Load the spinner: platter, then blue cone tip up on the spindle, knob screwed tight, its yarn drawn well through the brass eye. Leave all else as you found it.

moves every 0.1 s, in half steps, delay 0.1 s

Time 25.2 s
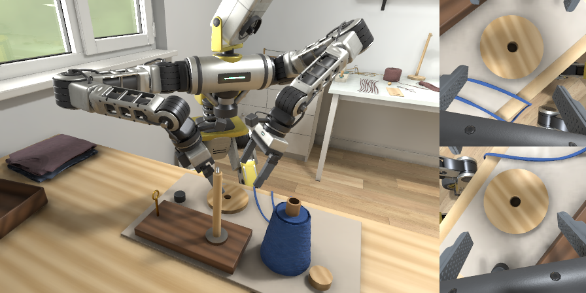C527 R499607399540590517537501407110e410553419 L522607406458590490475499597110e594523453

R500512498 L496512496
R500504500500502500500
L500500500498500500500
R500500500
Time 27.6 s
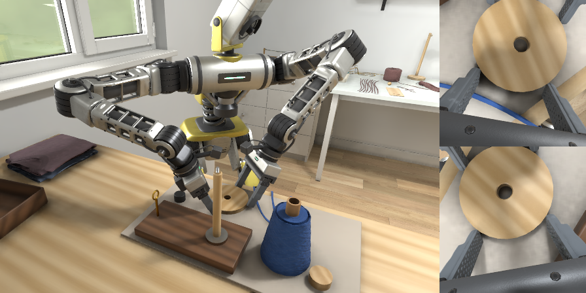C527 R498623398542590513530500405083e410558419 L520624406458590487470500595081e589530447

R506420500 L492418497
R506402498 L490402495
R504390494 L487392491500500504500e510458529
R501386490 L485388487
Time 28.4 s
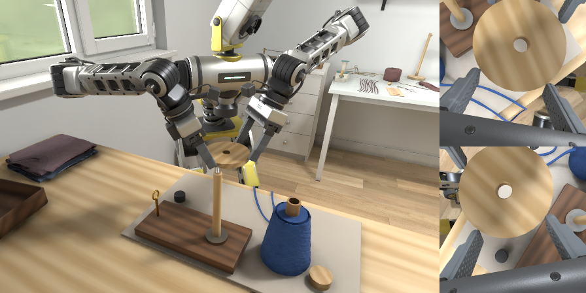C527 R496583393542590514530500405081e410547420 L518583400458590487469500595081e592516457

R490410443500494496500 L472410442498496502500
R490424427500492496500 L473426428498492502500
R495452412500490498500 L474454416498490504500
R501480402500486498500 L477480409498486504500
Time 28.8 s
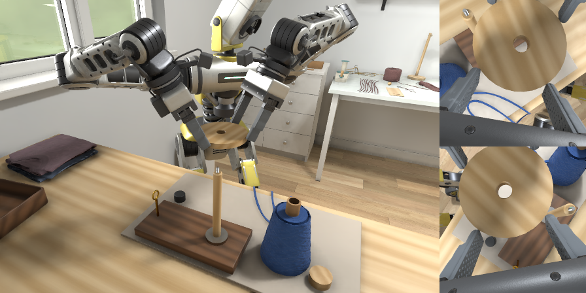C527 R492566379542590515535500406081e416540417 L514566388459590485466500594081e583514454

R507502405500480498496 L482502415498480504500
R510516413500474496509 L482516427498474504500
R513520435500472496490 L484520447496472502500
R513520457500472498497 L486520469496472502500
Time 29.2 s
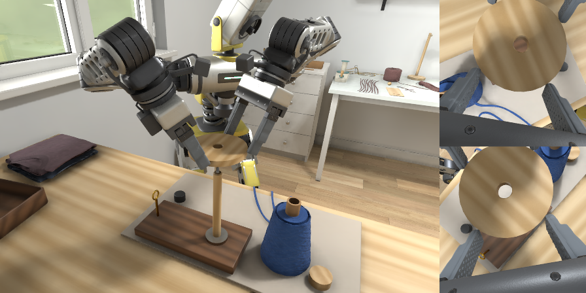C527 R491567360539589522549500413081e433539408 L512567371462590479451500587081e570522446

R514514479500474498500 L487514487496476504500
R516510495500482498503 L488508495498484504500
R512504501500490498500 L492502497498492502500
L492500497
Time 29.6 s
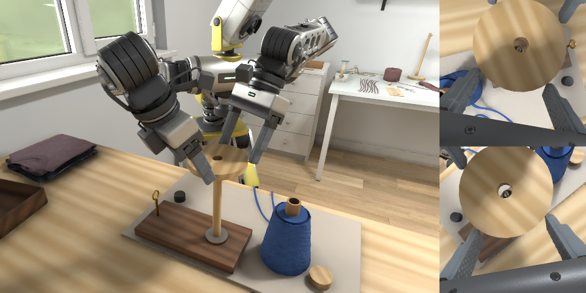C527 R492570355535590527561500421081e447540405 L511570369465590473439500579081e567522446

R508498505502498498500
hold
hold
R500500500500500500500 L500500500500500500500
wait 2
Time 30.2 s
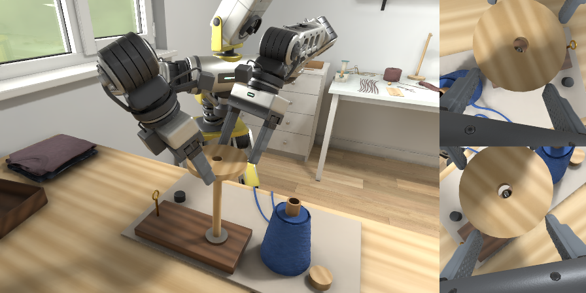C527 R492570354535590527561500421081e448540405 L511570369466590473438500579081e567522446

L498500500500500500490
hold
R504498504 L498498498498500502505
R511498507502498498500 L496498498498500504507
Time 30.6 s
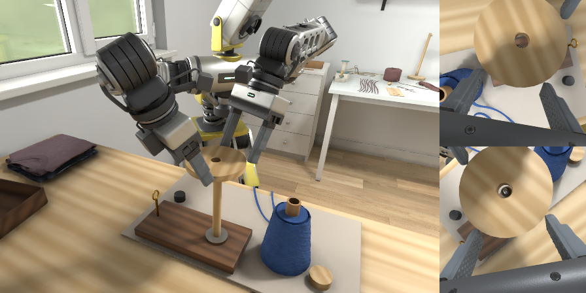C527 R491570354535590526561500420081e448540405 L511570369466590473438500579073e567522446

R509500507502498498500 L498500498
R507500508 L498500498498500502500
R504500506502500498500
hold
